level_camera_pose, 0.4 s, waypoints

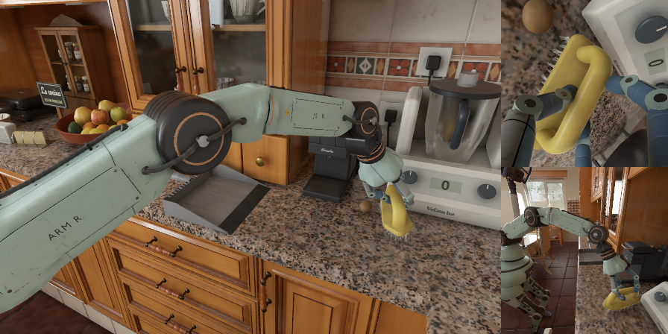R 329 422 637, 54 82 16, 84 -51 -20, 39, tips 0 -16 149, 31 16 148, -28 14 146. Camera 1418, -2 46 89, 100 4 0
R582606409554582516584449480039t500500500i500500500m500500500

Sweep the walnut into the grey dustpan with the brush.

R582606412556580520583446483023t500506498i500496500m500496499
